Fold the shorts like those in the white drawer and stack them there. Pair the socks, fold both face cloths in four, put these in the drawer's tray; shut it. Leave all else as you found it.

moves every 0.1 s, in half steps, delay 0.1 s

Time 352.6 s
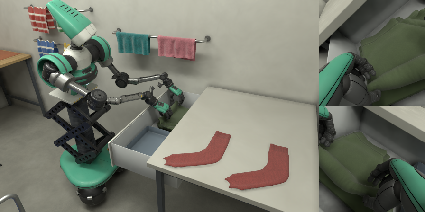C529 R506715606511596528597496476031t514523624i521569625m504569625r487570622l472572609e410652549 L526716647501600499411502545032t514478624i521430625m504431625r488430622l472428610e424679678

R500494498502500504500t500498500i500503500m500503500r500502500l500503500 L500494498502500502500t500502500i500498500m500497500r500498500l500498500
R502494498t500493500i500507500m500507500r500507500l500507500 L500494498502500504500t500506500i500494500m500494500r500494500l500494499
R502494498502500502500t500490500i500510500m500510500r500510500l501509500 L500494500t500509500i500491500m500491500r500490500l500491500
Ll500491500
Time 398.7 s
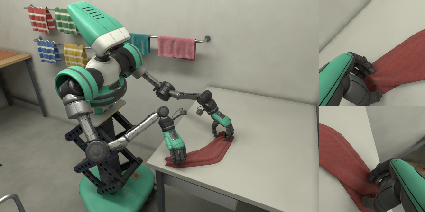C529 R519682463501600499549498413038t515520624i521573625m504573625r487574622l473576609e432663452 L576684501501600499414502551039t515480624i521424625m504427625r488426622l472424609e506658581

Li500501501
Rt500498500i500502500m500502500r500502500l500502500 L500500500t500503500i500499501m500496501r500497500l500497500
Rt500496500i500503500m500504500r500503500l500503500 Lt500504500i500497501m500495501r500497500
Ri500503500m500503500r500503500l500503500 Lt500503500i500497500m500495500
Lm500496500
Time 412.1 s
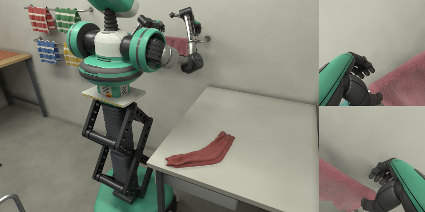C529 R551592654509598519544479587048t515516624i521578626m504578625r487579622l472581609e542606558 L500594677523587544460550423047t515484624i521422625m504422625r488422622l473420609e418622624

R504514507 L504520510t501485497i500507499m500504499r500504500l500503500
R504516507 L505522511t500499500i500501500m500501500
R504516507 L505522511501500502500t501490498i500506499m500504499r500503500l500503500
R503512505 L505518509t500504502i500500501m500501501
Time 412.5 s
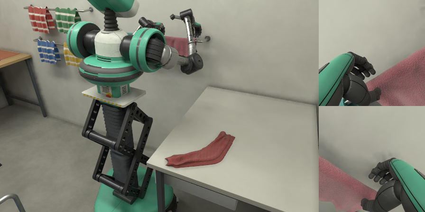C529 R552595655509598519544479587048t515516624i521578626m504578625r487579622l472581609e542607558 L501598679523587544461550422033t515474623i521428625m504425625r488426622l473423609e417623624

R503508505 L504512507t500498500i500502500m500501500
R501504502 L502506503t499506501i500498501m500501501
R500502500 Li500499500
Lm500501500
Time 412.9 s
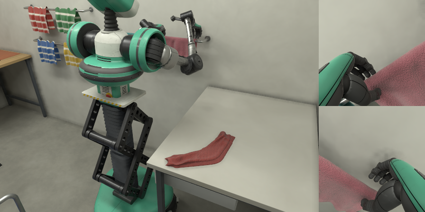C529 R553597656509598519544479587048t515515624i521578626m504578625r487579622l472581609e541607558 L502601680522587545461550423033t515475624i521429625m504427625r488427622l473425609e416624623

hold
hold
hold
hold
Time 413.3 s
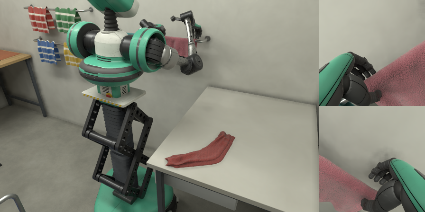C529 R553598656509598519544479587048t515515624i521578626m504578625r487579622l472581609e541607558 L502601680522587545461550423036t515479624i521428625m504428625r488427622l473425609e416624623

hold
Lt500497500i500502500m500502500r500502500l500502500
Lt500496500m500501500r500506500l500506500
Lt500498500m500502500r500502500l500502500
Lt500497500i500502500m500501500r500504500l500505500
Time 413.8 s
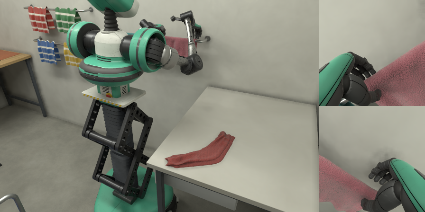C529 R553598656509598519544479587048t515515624i521578626m504578625r487579622l472581609e541607558 L502601680522587545461550423032t515476624i521429625m504429625r488431622l473429609e416624623

Lt501493499i500504500m500502500r500503500
Lt501489498i500506499m500503500r500504500l500504500
Li500505499m500504500r500503500l500503500
Lt500492498i500505499m500504499r500504500l500503500
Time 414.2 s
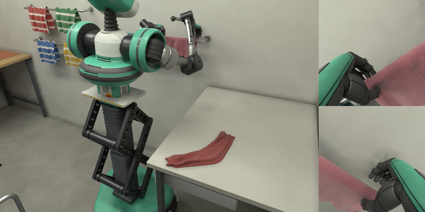C529 R553598656509598519544479587048t515515624i521578626m504578625r487579622l472581609e541607558 L502601680522587545461550423024t516471624i521433625m504431625r488434622l473432609e416624623

Lt500492498i500505499m500503499l500503500
Lt500491498i500505499m500503499
Lr500504499
Li500505499l500501500
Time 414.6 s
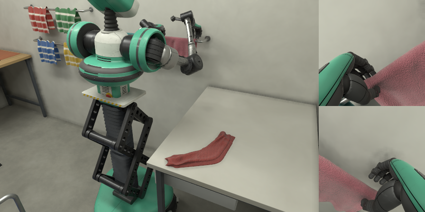C529 R553598656509598519544479587048t515515624i521578626m504578625r487579622l472581609e541607558 L502601680522587545461550423021t515470624i521434625m504434625r487435623l473436609e416624623

hold
Lt501490498i500506499m500503500
Lr500504499
Lt501490497r500505499l499501500
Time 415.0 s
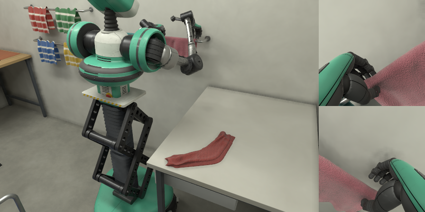C529 R553598656509598519544479587048t515515624i521578626m504578625r487579622l472581609e541607558 L502601680522587545461550423021t515470624i521435625m504434625r487435622l473437609e416624623

Lt501489497i499507499m500504499l499502500
Lr501504499
Ll500501500
Lt501488497i500507498
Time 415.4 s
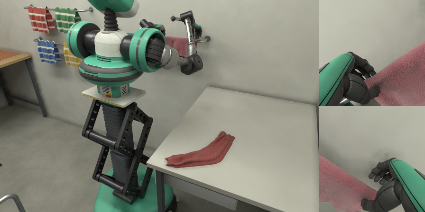C529 R553598656509598519544479587048t515515624i521578626m504578625r487579622l472581609e541607558 L502601680522587545460550423020t515470624i521435626m504435625r487436623l472438609e416624623

Ll500501500
Lm500504499
hold
hold
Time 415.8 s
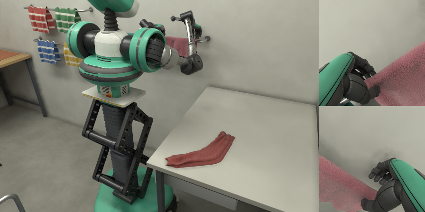C529 R553598656509598519544479587048t515515624i521578626m504578625r487579622l472581609e541607558 L502601680522587545460550423020t515470624i521435626m504435625r487435623l472439609e416624623

hold
hold
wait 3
R501498502
hold
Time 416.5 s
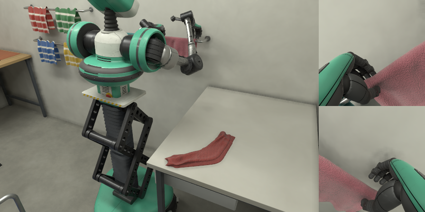C529 R553598656509598519544479587048t515515624i521578626m504578625r487579622l472581609e541607558 L502601680522587545460550423020t515470624i521435626m504435625r487435623l472439609e416624623

hold
R501500502
hold
R499498503
R499498503
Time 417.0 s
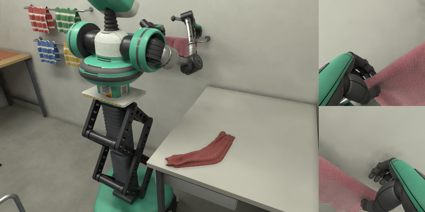C529 R553597657509598519544479587049t515515624i521578626m504578625r487579622l472581609e541607558 L502601680522587545460550423020t515470624i521435626m504435625r487435623l472439609e416624623

R501498502
R501498502
R501498502t501502500
R501498502t500503500
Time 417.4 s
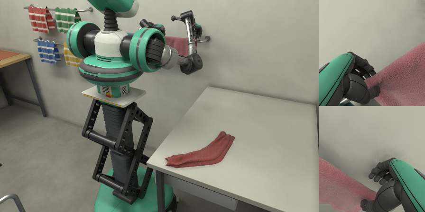C529 R553597657509598519544479587050t515513625i521578626m504578625r487579622l472581609e541607558 L502601680522587545460550423020t515470624i521435626m504435625r487435623l472439609e416624623

R502500503
Rt500504500
R499498498t500505500 L500500500
R499498498t501506499
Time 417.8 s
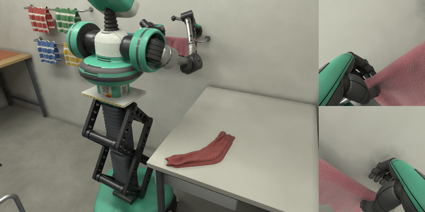C529 R554597658509598519544479587051t515512625i521578626m504578625r487579622l472581609e541607559 L502601680522587545460550423020t515470624i521435626m504435625r487435623l472439609e416624623

Rt501506499
Rt501506499
hold
Rt500507500
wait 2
R501500502t500507499
R501502502
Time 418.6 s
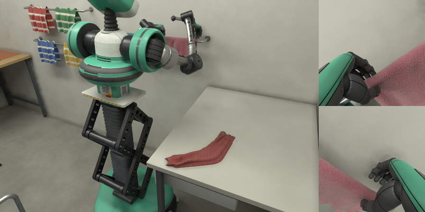C529 R553597657509598519544479587049t515514625i521578626m504578625r487579622l472581609e541607558 L502601680522587545460550423020t515470624i521435626m504435625r487436623l472439609e416624623

R501504502t500508499
R501504502
R501504502
R501504502t501508499
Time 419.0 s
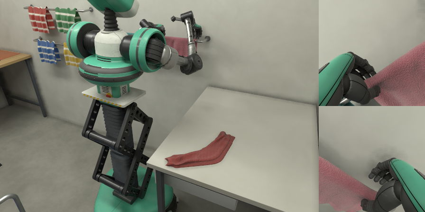C529 R553598657509598519544479587048t515515624i521578626m504578625r487579622l472581609e541607558 L502601680522587545460550423020t515470624i521435626m504435625r487436623l472439609e416624623

R502506503
hold
R501504502
R501504502
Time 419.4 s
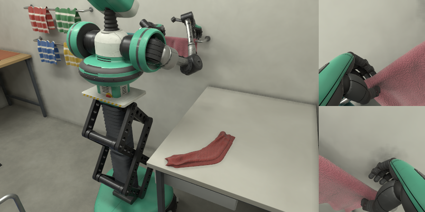C529 R554599657509598519544479587047t515516624i521578626m504578625r487579622l472581609e541608558 L502601680522587545460550423020t515470624i521435626m504435625r487436623l472439609e416624623

R501504502t500506500
R501504502
Rt500505500
Rt500504500
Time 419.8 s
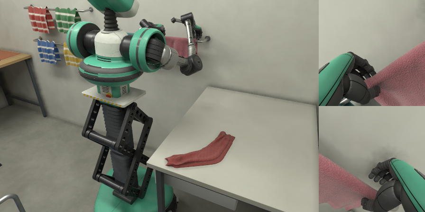C529 R554600658509598519544479587046t515517624i521578626m504578625r487579622l472581609e541608558 L502601680522587545460550423020t515470624i521435626m504435625r487436623l472439609e416624623

hold
Rt500503500
hold
Rt500503500
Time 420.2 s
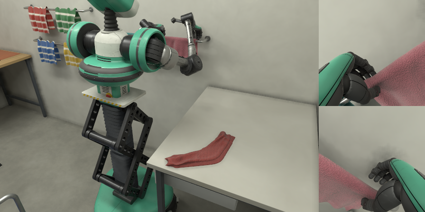C529 R554600658509598519544479587046t515517624i521578626m504578625r487579622l472581609e541608558 L502601680522587545460550423020t515470624i521435626m504435625r487436623l472439609e416624623

Rt500502500
hold
hold
R498496501
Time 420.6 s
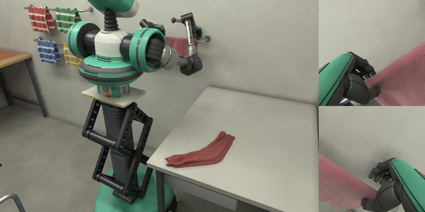C529 R554600658509598519544479587047t515517625i521578626m504578625r487579622l472581609e541608558 L502601680522587545460550423020t515470624i521435626m504435625r487436623l472439609e416624623

Rt500502500
R500494500t500501500
R500494500
R499494498t500502499
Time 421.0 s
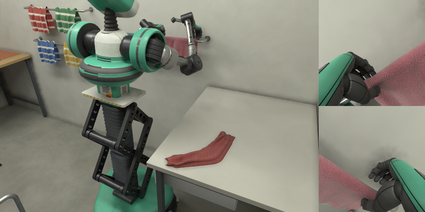C529 R554599658509598519544479587048t515515625i521578626m504578625r487579622l472581609e541608558 L502601680522587545460550423020t515470624i521435626m504435625r487436623l472439609e416624623

R500494500
R500494500
R500494500
hold
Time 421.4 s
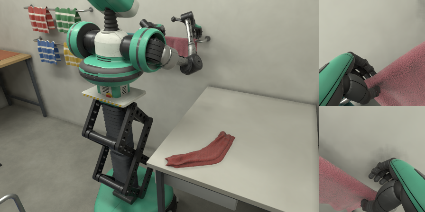C529 R554599657509598519544479587049t515514624i521578626m504578625r487579622l472581609e541607558 L502601680522587545460550423020t515470624i521435626m504435625r487436623l472439609e416624623

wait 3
Rt500505500
hold
Rt500504500i500499500m500499500r500499500l500499500
R499500498t500505500i500498500r500494500l500494500
R498500497t500501500i500499500r500497500l500498500
R498500497t500501500i500499500r500496500l500496500
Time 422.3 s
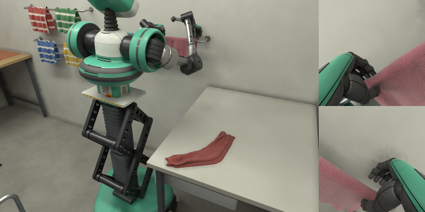C529 R553598657509598519544479587047t515515624i521577626m504578625r487576622l472577609e541607558 L502601680522587545460550423020t515470624i521435626m504435625r487436623l472439609e416624623

R498500497t501506500i500497500m500498500r500496500l500496500
R497500495t500504500i500496500m500496500r500497500l500497500
R499500494t500505500i500495500m500495500r500497500l500498500
R497500495t500505500i500495500m500495500r500498500l500498500
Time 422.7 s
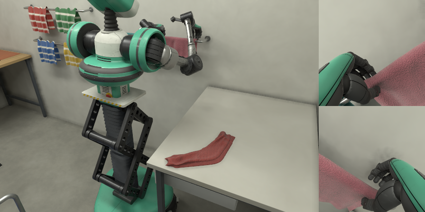C529 R553599656509598519544479587041t515518625i521573626m504575625r487572622l472574609e541608558 L502601680522587545460550423020t515470624i521435626m504435625r487436623l472439609e416624623

R497500495t500505500i500495500m500495500r500497500l500496500
R497500495t500505500i500496500m500495500r500497500l500496500
R497500495t500506500i500496500m500495500r500496500l500496500
R497500495t500506500i500496500m500495500r500496500l500496500
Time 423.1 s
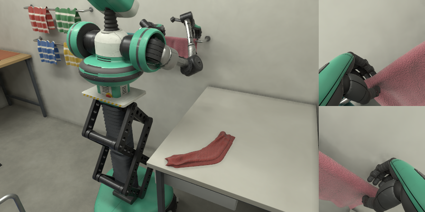C529 R552599655509598519544479587029t515524625i521567626m504568625r487568622l472569609e541609557 L502601680522587545460550423020t515470624i521435626m504435625r487436623l472439609e416624623

R497500495t500503500i500499500m500499500r500497500
R498500497t500506498i500496499m500498499r500493500l500493500
Rt500502500i500499500r500499500l500499500
Rt500506499i500497500r500495500l500496500
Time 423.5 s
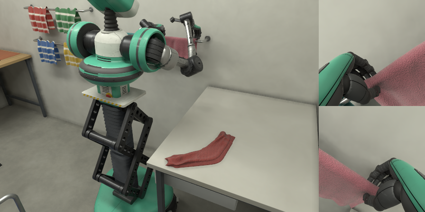C529 R552599654509598519544479587022t515527624i521564625m504565625r487563622l472564609e541609556 L502601680522587545460550423020t515470624i521435626m504435625r487436623l472439609e416624623

Rt501510498i500496499m500498500
Rt501513497i500494499m500497500l500497500
Rt501510498i500496499r501496499l500498500
Rt501508498i499497499l500498500
Rt500507499
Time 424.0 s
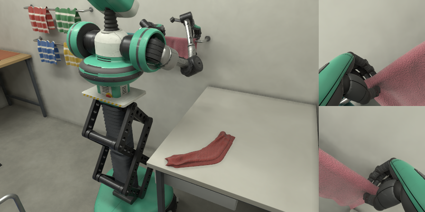C529 R552599654510598519544479587019t515528625i521562625m504563625r487563623l472561609e541609556 L502601680522587545460550423020t515470624i521435626m504435625r487436623l472439609e416624623

hold
Rt501512497i500495499m500497499
Rt501514496i500494498r500496498l500499500
Rm500497499
hold
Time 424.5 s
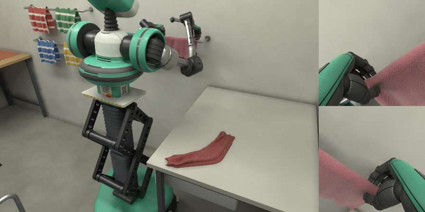C529 R552599654509598519544479587019t515528625i521562625m504562625r488562623l472559609e541609556 L502601680522587545460550423020t515470624i521435626m504435625r487436623l472439609e416624623

Rr500497499
Ri500494499
hold
hold
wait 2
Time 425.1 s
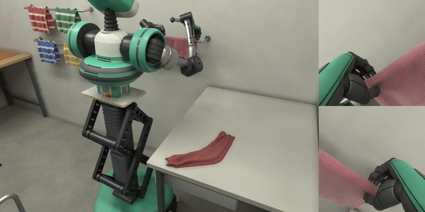C529 R552599654509598519544479587018t515528625i521562625m504562625r487562622l472559609e541609556 L502601680522587545460550423020t515470624i521435626m504435625r487436623l472439609e416624623

Rt501515496i500493498m500497499 L499498498t501486497i500508498
R499496498t501516496m500496499 Lt501485496m500505499
L499496498
R499494498t501517496i499492498 L498496497t501484495i499509497
R499492498t501517495l500499500 L498494497l500501500
Rt501518495m500495499 Lm501506498
R500490496l500499500 L497492495i500509498
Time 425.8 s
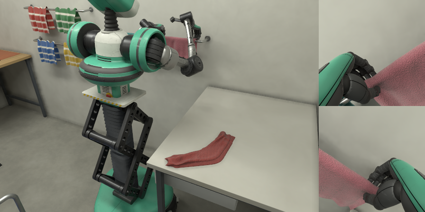C529 R552599654509598519544479587018t515528625i521561626m504562625r487562622l472558609e541609556 L502600680522587544460550423020t515470625i521436625m504435626r488436623l472440609e417624623

Ri500491497 L497490495
R498488497l500499500 L497490495
Rm501495498 L496490493
R498488497t502520494 L496488493r500504499
R498488497 L496488493
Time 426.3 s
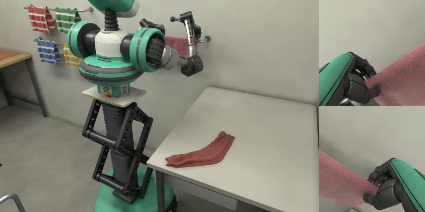C529 R552598654509598519544479587019t515528625i521561626m504561626r487562622l472557609e542609557 L502600680522587544460549423020t515471625i521436626m504435626r488436622l472440609e417623623

R497488495
R498490497 L498494497r500503499
R500498500 L500500500r500502499
R502508503t501511497r500498500 L502504503t501492498
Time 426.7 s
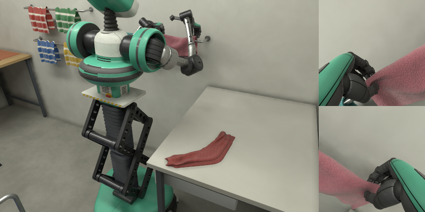C529 R551595653510597520544478587008t516536623i521558625m504560625r487560621l472557609e542608557 L501597678523586545461550423008t516462622i521440625m505439625r488440622l472440609e417623624

R502506503 L501502502i499506498l500501500
R501506502
R501506502m500496499r500498499l500499500 L501500502m500503499
R501504502 L501498502t501492497l500501500
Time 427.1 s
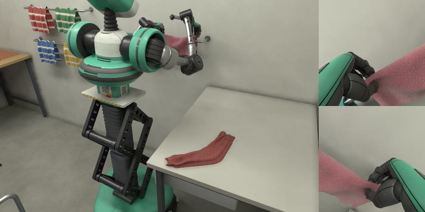C529 R551595653510598520544478587006t516537623i521557624m504560625r487559622l472557609e542607557 L501597678522587545461550423007t515461623i521440625m505439625r488441621l472441609e417623624

L500498500i500507498
R500504500i499494499 L500498500
R500502500 L500498500
R500502500t501511496i500494498m500496498l500499500 L499498498
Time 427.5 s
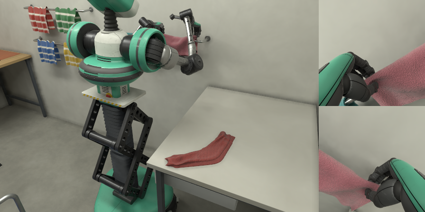C529 R551594653510598519544478587005t516538623i521557625m504559625r487557621l472556609e542607557 L501597678522587545461550423006t516461622i521440625m505439625r488441621l472442609e417623624

R500500500i500494498 L499496498m500503499
Ri500494498m500496499
R500498500 L499496498e495494508
Le490492511
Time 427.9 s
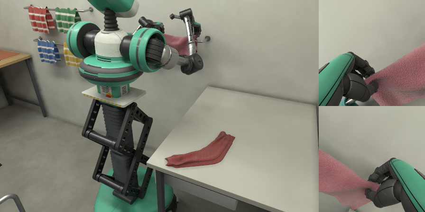C529 R551594653510598519544479587005t516538623i521556625m504558625r487557621l472555609e542607558 L501596678522587545461550423005t516461622i521440625m505440624r488441621l472442609e417623624

R499498498 L499498498
R499496498 L499496498
hold
R500496500m500497499l500499500 L499496498
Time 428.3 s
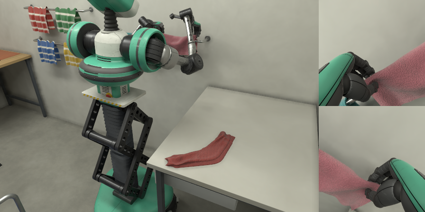C529 R551593653510598519544479587004t516538623i521556625m504557625r487557621l472555609e542607558 L501596678522587545461550423005t516461622i521441625m505441624r488441621l472442609e416621625

R500496500 L499496498
R499496498 L499496498
hold
R500498500
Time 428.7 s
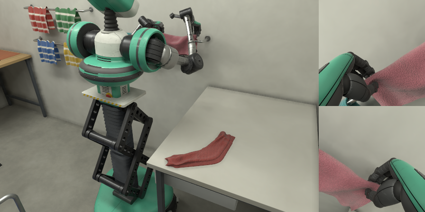C529 R551593653509598519544479587004t516538623i521556625m504557625r487557621l472554609e542606558 L500595678522587545461550423005t516461622i521441625m505441624r488441621l472442609e416621625

L500498500
hold
hold
hold
hold
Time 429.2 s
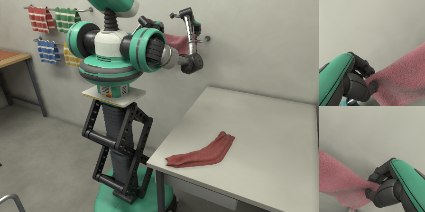C529 R551593653509598519544479587004t516538623i521556625m504557625r487557621l472554609e542606558 L500595678522587545461550423005t516461622i521441625m505441624r488441621l472442609e417621625

hold
hold
hold
R498484497505502497500 L499486498502500499500
R498468492512502493500t502519493i499489496m500495498 L498470497t502485494i500510497m500504499r500501500
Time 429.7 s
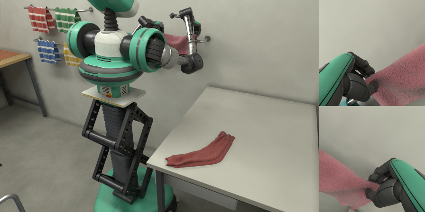C529 R551592653510597520545477587004t516538623i521556625m504557625r487557621l472554609e542606558 L500594678522586545461550423005t516461622i521441625m505441624r488441621l472442609e417621625

R496454486520500490500t503526488i499485494m500493497r501498500 L494454494503500498500t503478490i499514495m500506498r500502499
R493446481523500488500t503527488 L492444491505500497500t503477490
R490438476527500486500m501493497 L491436485509502495500t503477489i499515494m500506497r500502500l500501500
R488436472528500485500i499483493m501492497r500498500l500499500 L488436481513500494500t503477489i500516494m500507497r500501500
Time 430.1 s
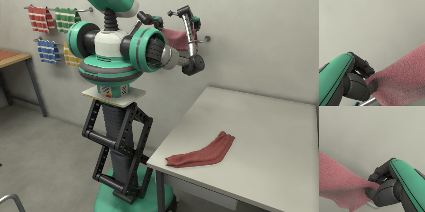C529 R550582651517593533543462582002t516540623i521557625m503556625r488555621l472554609e543607556 L499585676524585547462553425003t516459622i520440625m504441624r488442620l472442609e419618627

R486440469528500485500t503526487 L485440476515500493500t503477489l500502500
R482450464527500486500 L484446470515500493500r500501500
R481466458521500489500t503526487i499482493r500498499l500499500 L481464465512502493500
R481484450516502492500 L481482458509502495500i498517494e486506499
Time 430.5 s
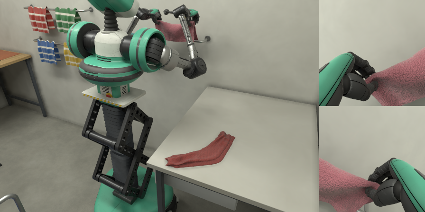C529 R547570644527582551537442573002t516541623i521558626m504557625r488554621l472553609e545610551 L496572671528578556464563431003t516458622i522440625m504442624r488443620l472444609e420616629

R478492441513504494500m501491496 L480494444505502497500t502477489m500508497r500502500e487510498
R478496434509504495500t502527487 L481498434503504498500
R484498437505504497500m500490496 L487500440502504499500t503476489i500518493l500501500
R492500446 L496500451500504500500r500502500
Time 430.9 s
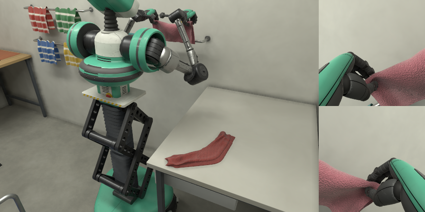C529 R543569632532575558536434566002t517541623i523557626m505557625r488552620l472552609e546615543 L493571659532575558464566434002t516459622i520440626m504442624r487445621l473444609e417618628

R500510458497504502500i496481492l501499500e510504470 L502510466497502502500m501508497
R503520467493504504500 L509524476493502504500t503476488i498519493l500501500
R507536472491502505500 L511538479491502505500r501502499
R509550473489502505500 L512550481490504506500t502475488
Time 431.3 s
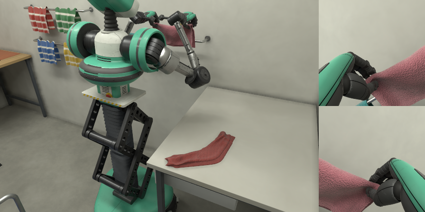C529 R543572623532577555539436567001t514541623i518557626m503555625r488552620l473552609e548617536 L493574652532577555462564433002t516458623i523441626m504442625r487447621l473445609e419619626

R512564474489502505500 L515562482490504506500m500509497l500501500
R514570477491502505500 L517570482491502505500m500509496
R514566484493502504500 L516564488493502504500
R513550490495502503500 L512550493495502503500t503474487i497519492
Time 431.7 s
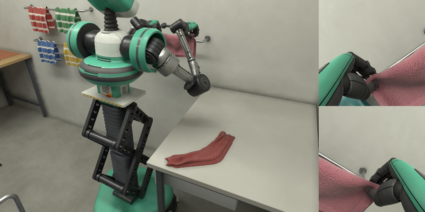C529 R545586618529582550542442570001t514540623i517557626m503555625r488552620l473552609e546623525 L497588648530582550458558430002t516459623i523441626m504443625r488448620l473446609e417625622

R507528496497502502500 L507528496
hold
R500500500
hold
